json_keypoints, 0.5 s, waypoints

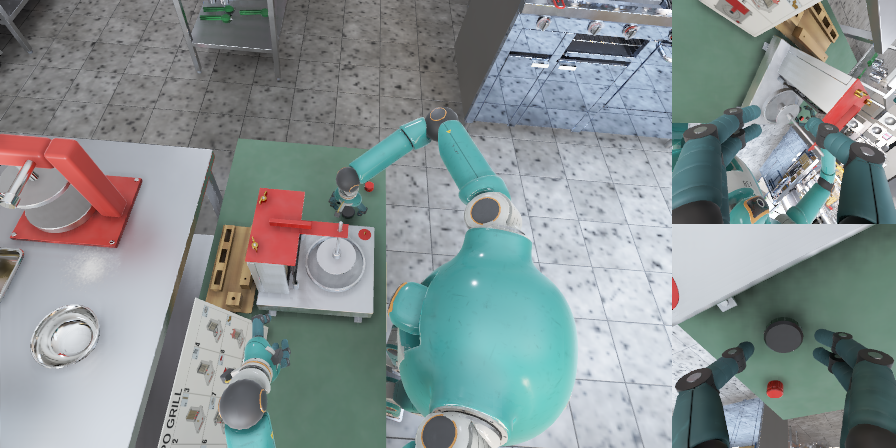R 403 -380 55, -2 -19 -98, 100 -8 -1, 66, tips 0 -42 145, 12 41 147, -12 41 147. L 421 150 335, 14 -62 -77, 63 -54 55, 51, tips 0 34 146, 12 -33 147, -12 -33 147. Base. Camera 273 290 1174, 12 -47 -88, -94 -34 5
{"right": {"points": [405.9, -357.3, 172.5, 360.4, -376.7, 54.9, 446.5, -383.6, 54.5], "thumb": [0.0, -42.4, 145.4], "index": [11.5, 41.3, 146.6], "middle": [-11.5, 40.8, 146.9]}, "left": {"points": [404.5, 225.0, 426.9, 443.4, 130.9, 354.2, 398.7, 169.1, 315.2], "thumb": [0.0, 34.4, 145.5], "index": [11.5, -33.4, 147.0], "middle": [-11.5, -32.9, 146.6]}, "base": [0.0, 0.0, 0.000]}

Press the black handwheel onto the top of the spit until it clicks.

{"right": {"points": [406.5, -358.9, 150.2, 363.6, -378.4, 32.6, 445.1, -384.9, 32.3], "thumb": [0.0, -40.2, 145.4], "index": [11.5, 39.6, 146.5], "middle": [-11.5, 39.1, 146.8]}, "left": {"points": [404.4, 224.9, 427.5, 443.2, 131.0, 354.6, 398.8, 169.0, 315.8], "thumb": [0.0, 34.2, 145.5], "index": [11.5, -34.0, 147.0], "middle": [-11.5, -32.6, 146.6]}, "base": [0.2, 0.1, 0.000]}
